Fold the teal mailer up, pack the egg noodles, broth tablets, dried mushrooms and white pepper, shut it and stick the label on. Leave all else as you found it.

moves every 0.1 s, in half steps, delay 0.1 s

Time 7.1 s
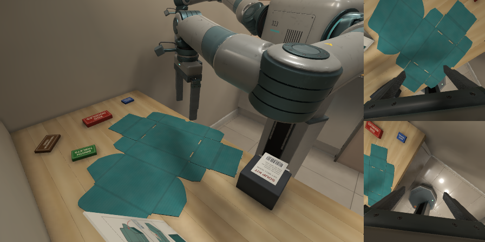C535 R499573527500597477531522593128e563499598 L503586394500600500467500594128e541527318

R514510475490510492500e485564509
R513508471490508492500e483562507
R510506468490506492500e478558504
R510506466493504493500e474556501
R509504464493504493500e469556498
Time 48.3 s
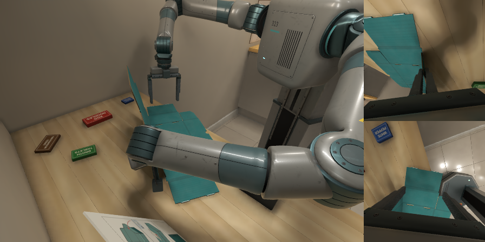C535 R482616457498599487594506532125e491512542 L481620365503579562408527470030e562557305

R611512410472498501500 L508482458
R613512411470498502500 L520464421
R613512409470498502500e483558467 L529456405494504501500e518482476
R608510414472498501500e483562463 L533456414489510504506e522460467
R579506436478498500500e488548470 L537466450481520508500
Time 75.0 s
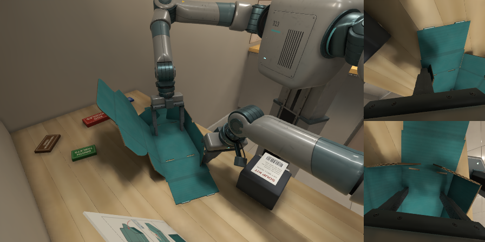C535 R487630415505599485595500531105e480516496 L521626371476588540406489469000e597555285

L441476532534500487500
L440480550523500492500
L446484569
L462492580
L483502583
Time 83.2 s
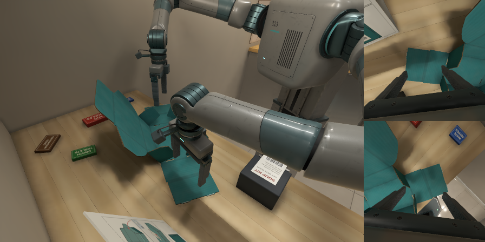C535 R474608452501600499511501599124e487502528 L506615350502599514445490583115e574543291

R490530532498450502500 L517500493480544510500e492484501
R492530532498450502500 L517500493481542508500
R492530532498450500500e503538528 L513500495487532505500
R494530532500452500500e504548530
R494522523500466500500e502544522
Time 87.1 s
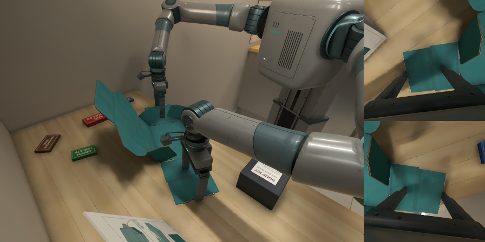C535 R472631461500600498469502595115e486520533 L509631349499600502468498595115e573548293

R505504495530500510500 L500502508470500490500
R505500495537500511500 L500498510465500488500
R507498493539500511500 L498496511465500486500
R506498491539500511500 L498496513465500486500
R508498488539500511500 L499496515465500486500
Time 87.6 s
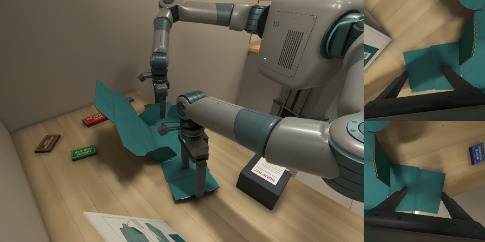C535 R472628460493598518469481593114e483517520 L509628349506598482468519593113e561546300

R508498488537500511500e483508397 L497496515465500486500
R510498486537500511492 L497496517465500486492
R510500486534500510500 L497498519467500488500e430492568
R508504488524500508500 L497502515476500490500e447492553
L498508513e468494533
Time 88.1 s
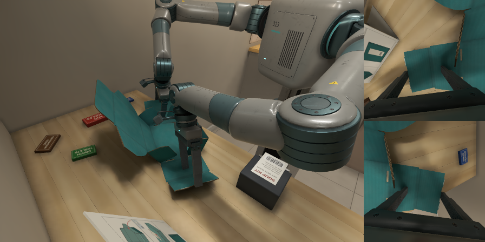C535 R472624459486591540472458586109e480516502 L509624351513591460471542586108e548543312

R507514495506500501492 L500512510496500499492
hold
R506518497500500498492 L501516508502500500492
R506518497500500498500
hold
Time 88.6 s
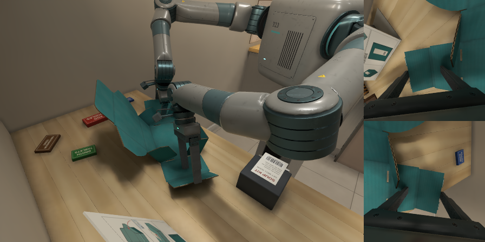C535 R472623458485589543472455585107e480516500 L509623351514589457471545584106e546542314

hold
hold
hold
hold
hold
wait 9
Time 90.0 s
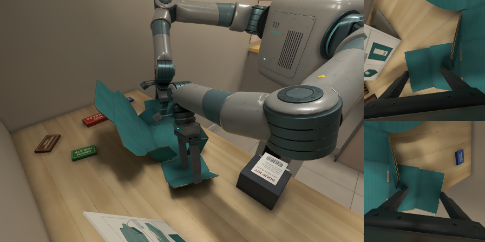C535 R472623458485589543472455585107e480516500 L509623351514589457471545584106e546542314

hold
hold
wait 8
R503520504491500496514 L502518502511500502515
R501524508484500493516 L504522497517500505517
R501532508471500489500 L505528495530500509500
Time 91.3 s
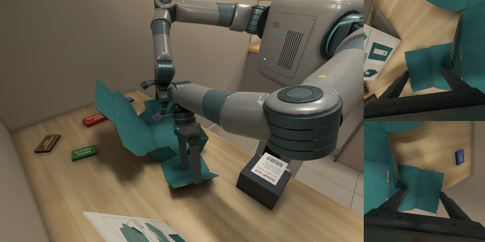C535 R472624459486590542472456585116e480516503 L509624350514590458471544585114e548542311

R503538504463500487508 L502536500539500513508
R503542504456500484500 L504540499545500514500
R503544504454500482504 L502544502546500516504
R504546501454500484500 L503544504546500516500
R504542499459500485492 L501542506543500514492
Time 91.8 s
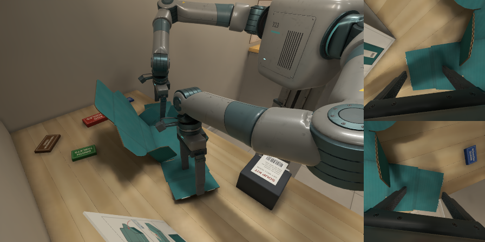C535 R471628461495599515469484594118e484520526 L509628349505599484468517593118e564544298

R507536495471500489500 L500534508530500510500
R507526495487500494492 L500526510515500505492
R507520493
R507518493506500501500 L500516510495500497500
R507512493515500505500 L500510510487500494500
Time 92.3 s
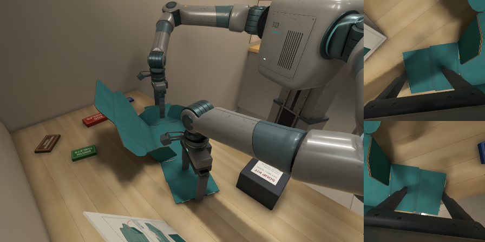C535 R471631461500600498469502595115e487524535 L509631349499600502468498595114e572547293

R507508493524500508500e477488431 L500506510476500492500
R507502493535500512500e471480404 L500500512467500488500
R508496490541500513500 L499494515459500485500e412490562
R510492486548500515500 L497490517454500484500
R511488482545500514500 L497488519454500484500
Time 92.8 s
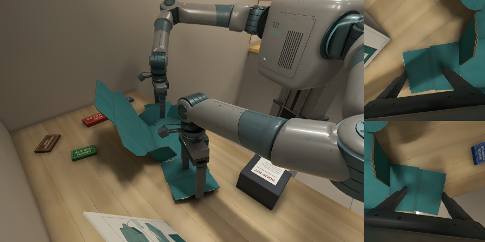C535 R472628460494599515469484594113e483518520 L509628349505599484469517593113e560544301

R514478475522500506500 L497494519467500488500
R514470469491500496500
R517460462467500488500 L500510512493500497492
R518452458454500484500
R520456457450500483500 L500514510502500500492
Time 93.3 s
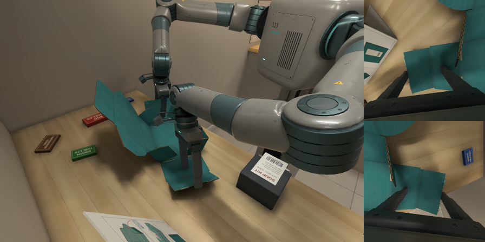C535 R473622457492597522469477592110e483514518 L509625351511593466470536588108e551542308

R519462460450500481500
R518466458448500481500
R516466456450500483500
R520472445455500486503
R524482432463500489500
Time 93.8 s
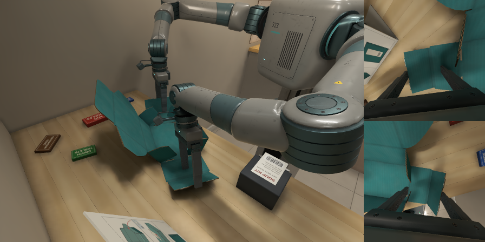C535 R476614449503600491468510594108e487517534 L509625351511593466470536588108e551542308

R528500421476500492500
R527514419e482518450
R521516437493500497500 Le497506505
Re490506469 L501514506502500500492
hold
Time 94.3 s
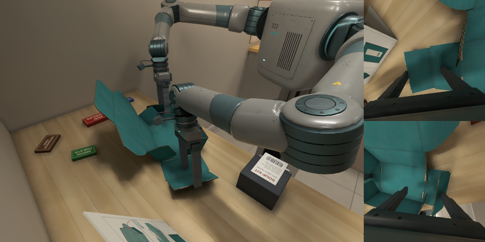C535 R480615435507597478469523592111e485519529 L509625351511594467470535589106e551542308

L501514508
hold
L501514508500500500492
L503514506
hold
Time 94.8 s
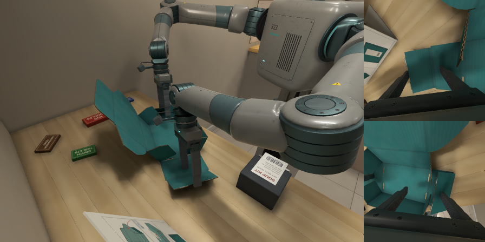C535 R481615435507597478469524592111e485519529 L508625351511594466470535589102e551543308

L503512506500500500492
hold
hold
hold
L501512508502500500492
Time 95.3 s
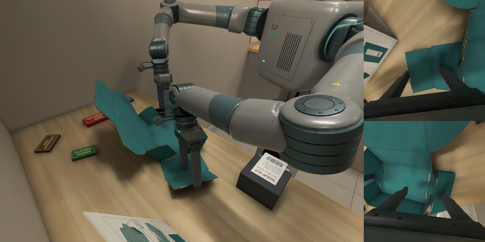C535 R481615435507597478469524592111e485519529 L508625351512593466470536588100e551543308

hold
L501510506500500500495
R502500500
hold
hold
L503510504500500500505
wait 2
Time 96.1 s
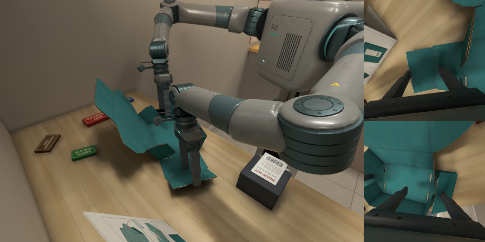C535 R481615435507597478469524592111e485519529 L508626351512593466470536588093e551543308

hold
R490500532509500502500
R479506561515500505500
R477534570524500508500
R482564556528500509500
R490576534528500509500e482516446
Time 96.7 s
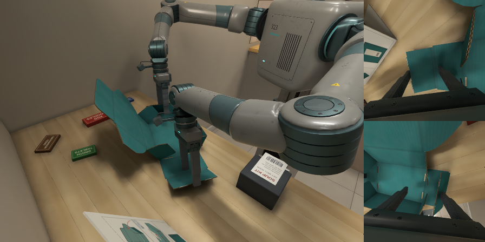C535 R478617442505599485469515594110e485519530 L508626351511593466470535589092e551543308

R495572517526500509500
R499562504522500510500
R502556500520500508500 L501506506502500502510
R502540498 L497492519515500505509
L492476534528502509513
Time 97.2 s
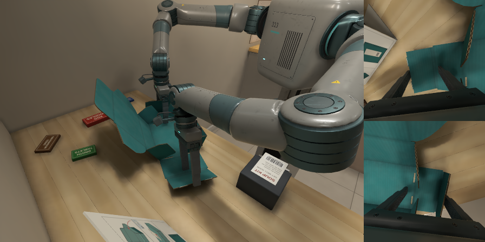C535 R477630446499600503468496595112e482522518 L508625351511594467470535589099e552542308

R503518495 L487460541539502513500
L487448539543500514500
L488450535546500516500
L490454532548500515500
L488458533548500515500
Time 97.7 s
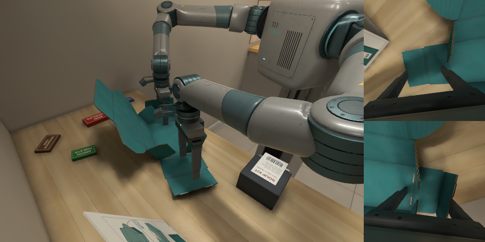C535 R477630446499600503468497595112e482522518 L506618359503600492468509595110e561541300

L487462537546500516500
L481472552541500515500
L478484567533500512500
L474500576522500508500
L474514578
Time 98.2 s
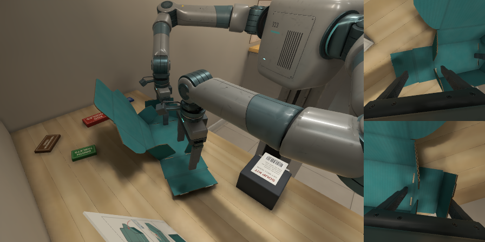C535 R477630445499600503468497595112e482522518 L503612368493598519469480593110e567544296

L481516559
hold
L496504513
hold
hold
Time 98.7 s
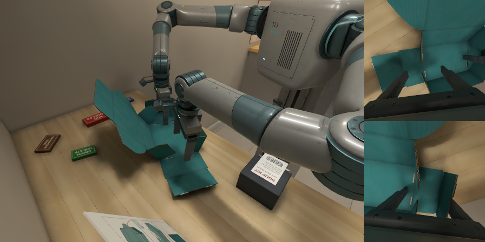C535 R477630445499600503468497595112e482522518 L500615377492597523469476592110e563546299

hold
hold
L500500498
L499502496
hold
hold
L500500498
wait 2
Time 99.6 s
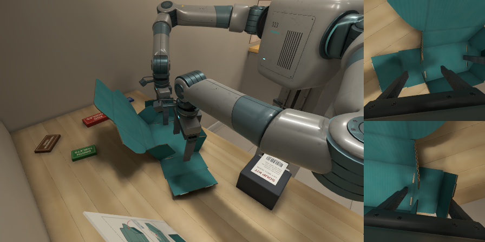C535 R477630445499600503468497595112e482522518 L500615377492597523469476592110e563546299

L515494459491500496506
R504518497 L529488417480500494513
L541484382471498489500
L545486373468498490500
L536504391472498491500
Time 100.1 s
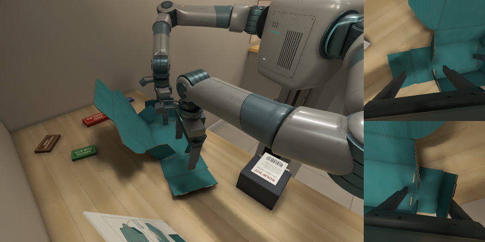C535 R477630445499600502468497595112e482522518 L505613363496599511468489594123e567542295

L527528419480500492500
L515556452489500494500
L510574476
L504576491496500499500
L502570498
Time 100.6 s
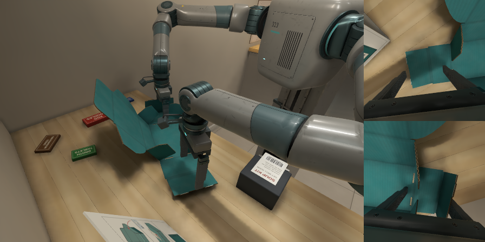C535 R477630445499600502468497595112e482522518 L508623352500600502468498595123e570545294

L500560500
L500552500498500500492
L498538502
L499524506500500500492
L499516504498500500500
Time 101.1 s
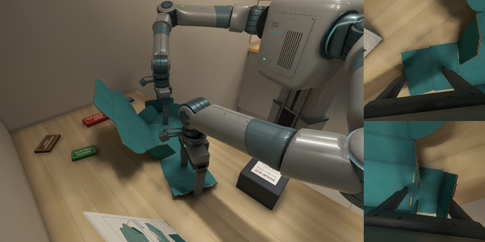C535 R477630445499600502468497595112e482523518 L508631352500600501468499595111e570549295

L499516506496500499500
R504518497 L499512504487500494500
L499508504476500492492
L499502506467500488500
L500498508463500487500
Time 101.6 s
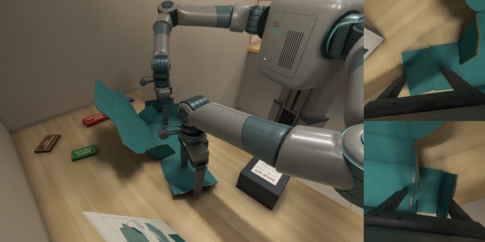C535 R477630445499600502468497595111e482523518 L508630352502600494468507594110e566548298

L498494511459500485500e415484565
L496492511459500485500
L497492515459500485500
L497492515461500487492e417480579
L496496513471500489500e437484563
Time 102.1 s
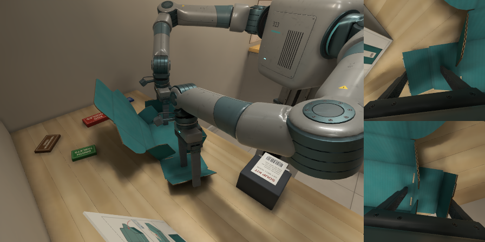C535 R477630445499600502468497595112e482523518 L507626354511594468469534589104e550544310

Le461488540
L499508506493500497492
hold
L501512504500500500492
hold
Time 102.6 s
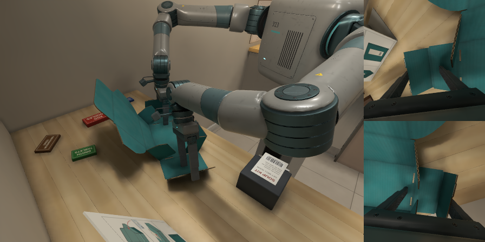C535 R477630445499600502468497595112e482523518 L507624354514591460470542585095e546541315

L500512508502502502492
L500512508504502501500
L498514511504502501493
hold
hold
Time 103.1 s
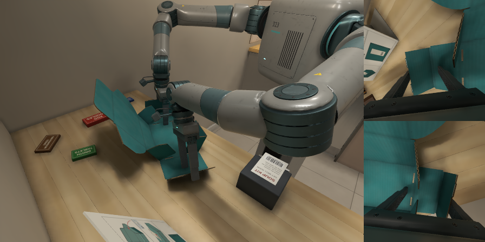C535 R477630445499600502468497595112e482523518 L508624354514590458471544585090e545541315

L496498519522500506500
L493482528537500511500
L490472534550500517510
L489468537552502519505
L489466537552500519500
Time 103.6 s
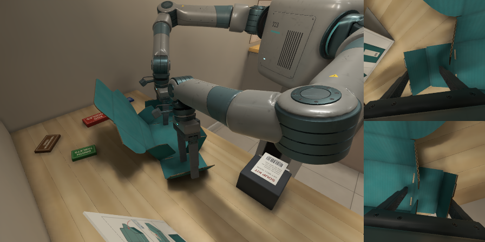C535 R477630445499600502468498595112e482523519 L506621358508597477469525592100e552540308

L489462537552500517496
L487464537550500517500
L487466539550500517504
L483470550546500518500
L477478561541500515508
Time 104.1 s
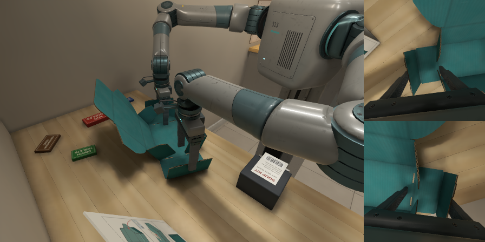C535 R477630445499600502468498595112e482523519 L504614365497599510468490594099e564541297

L473494574530500510500
L472510577
L479516561
L489512537
hold
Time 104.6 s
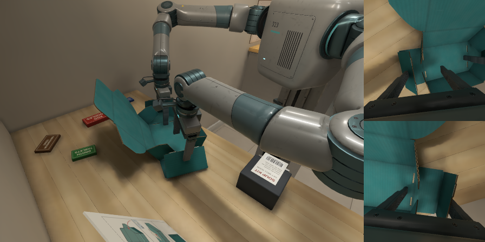C535 R477630445499600502468498595112e482522518 L499614378493597522469477592108e562546300

L499502504502500502503
hold
hold
hold
hold
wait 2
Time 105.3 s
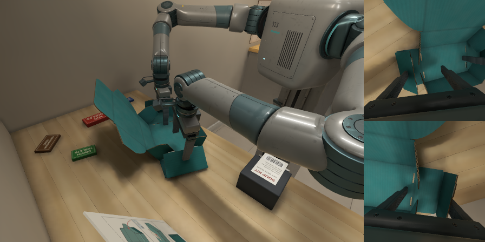C535 R477630445499600502468498595112e482523519 L499615378492597523469476592111e562546300

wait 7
L511500471500500500500
L520504445
L523530437496500499500
L519558450493500497500
L511572471
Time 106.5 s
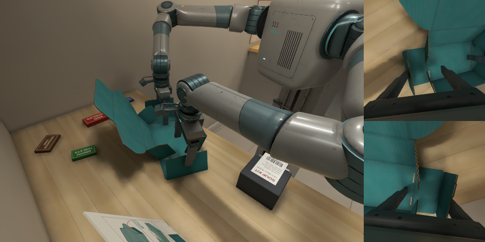C535 R477630445499600502468498595112e482523519 L502618371492597521469478592111e567547297

L504568489
R502508502491502498500 L502546498
R501498504478500492500 L500526502
R499488506467500488500 L500510502
R497476507463500487500
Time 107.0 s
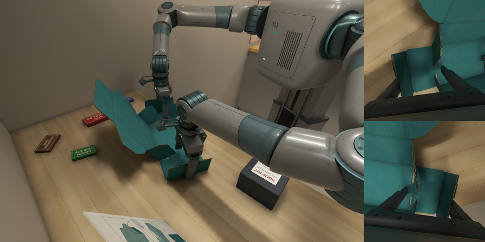C535 R477630446503600494468506595110e484524525 L502627369494598520469479593111e568551297

R498476502470500491500 L500498508
R501480496481500496500 L498494513
R506470489 L499478515
R507456484 L498460513
R508442478 L496444521e479470506
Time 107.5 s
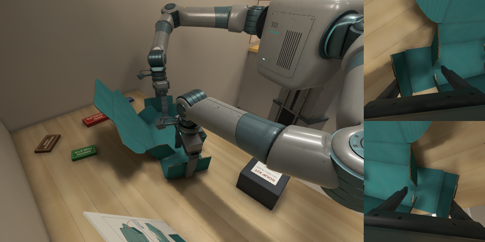C535 R476625446506598482469519593112e487524534 L502625370494598519468480593112e566550298

R512436469 L491438530
R517438460e491470475 L487440541502500502497
R519444452e490470467 L485446550
R522452443e488476459 L483454558
R523464441e488484458 L481464563
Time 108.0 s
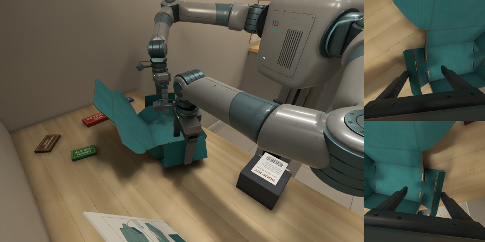C535 R478614440506598483469518593113e486517530 L500614376494599516468483593113e560543301

R519476450 L485478552
hold
L494504522
hold
hold
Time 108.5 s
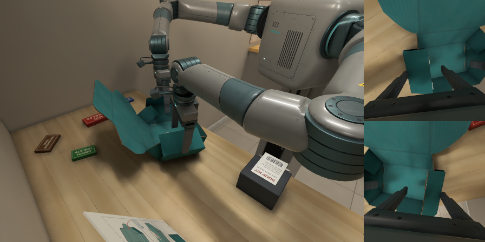C535 R480610435505599485469516594112e484514525 L498609381494599515468483593112e556541304

hold
hold
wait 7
R500534510491500498508 L505536493509500502509
R493556528491500498516 L511558473509500502516
R488580543 L516578456
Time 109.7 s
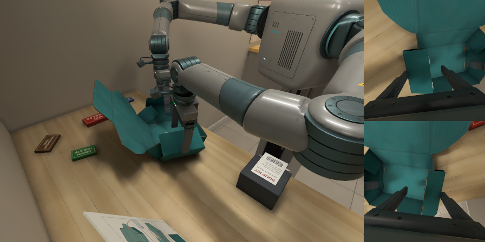C535 R480611436505599484469516594128e485516526 L499611380494599516468483593128e557543303

R487582541 L516568458
R493566528 L516514464
R497538515491500498500 L512448469
L515390471
R505500505 L515364473
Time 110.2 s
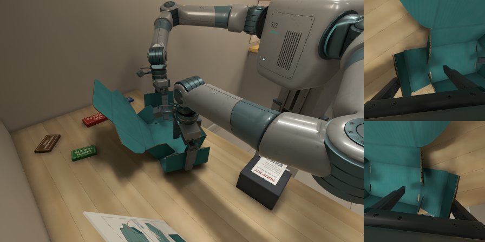C535 R477624442506598482469520593128e486523533 L501615372494598519468480593128e565543297

L514366475
L510380480500494500500
L504416487499482496500e497450496
L499450496499466494500e492466501
L497480505499456494500
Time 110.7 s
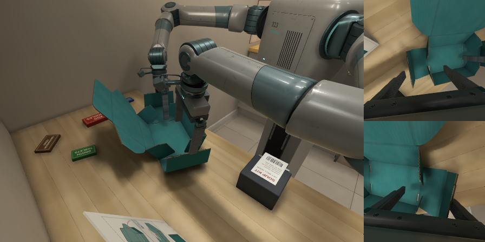C535 R477623443506598480469521593128e486524533 L503592368492598519463480591128e567532294

L496494509497452494500
L496500511497450494500
L496502511497450494500
L496504511497450494500
L496504511497450494500
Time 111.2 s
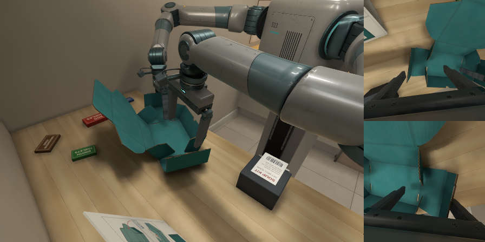C535 R477623443506598480469521593128e486524533 L501591369491599514435483574128e563530296

L496504509497450494500
L496504509497450494500
L494504509497450494500
L496504511497450494500
L496502511497450494500
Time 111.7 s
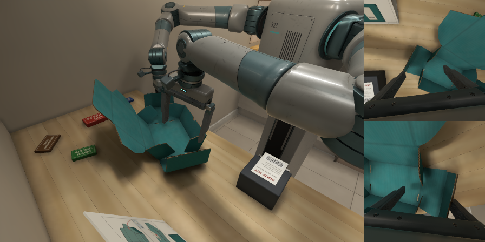C535 R477624443506598480469521593128e486524533 L500592371491599509413488548128e559530299

L496502511497450494500
L496502509497450494500e475494521
L498504509497450494500
L498504511497450494500
L498504511497450494500
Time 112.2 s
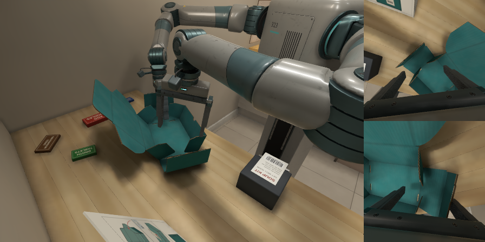C535 R477623443506598480469521593128e486524533 L499593373493600504402493517128e555530303

L496502511497450494500
L496502511497450494500
L496504511497450494500
L498510511499452494500
L500536508499462494500
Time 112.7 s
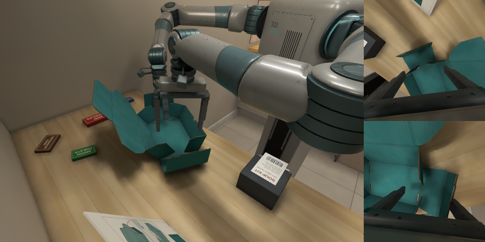C535 R477624443506598480469521593128e486524533 L498594375497600500402497483128e551530307

L501562504499472496500
L502560502
hold
hold
hold
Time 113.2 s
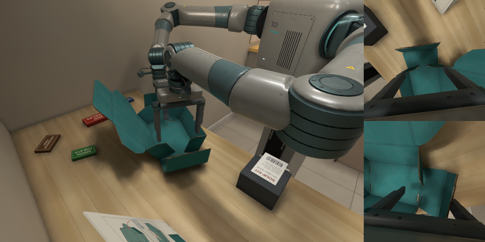C535 R477624443506598480469521593128e486524533 L497603376499600500405499468128e550535308

hold
hold
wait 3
L504498501
hold
hold
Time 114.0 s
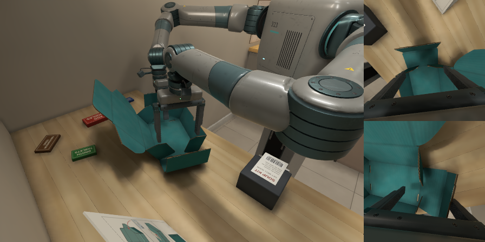C535 R477624443506598480469521593128e486524533 L498603376499600500405499468128e550535308

hold
L500522502
L499542504
L500544508498500502500
L502530510499500504479
L504516511
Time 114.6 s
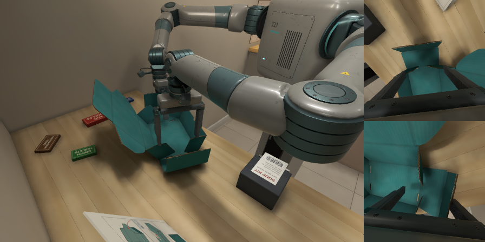C535 R477624443506598480469521593128e486524533 L497608377498600499405498468127e550538309

L506516511498500502473
L504516511
L504516511500500500489
R498498502 L506518511
R498496502 L508520509502500500488
